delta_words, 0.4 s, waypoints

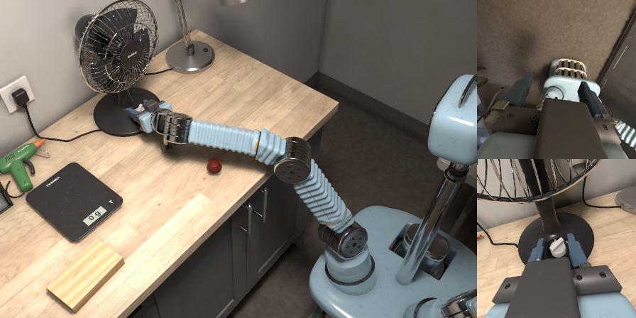R -302 1039 1090, -60 36 71, 76 0 65, 44. L 384 1074 296, 0 100 0, -76 0 64, 94. Camera 2006, -1 76 65, 100 1 0

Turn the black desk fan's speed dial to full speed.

R near 1 ccw 18 L right 0 tipaway 0
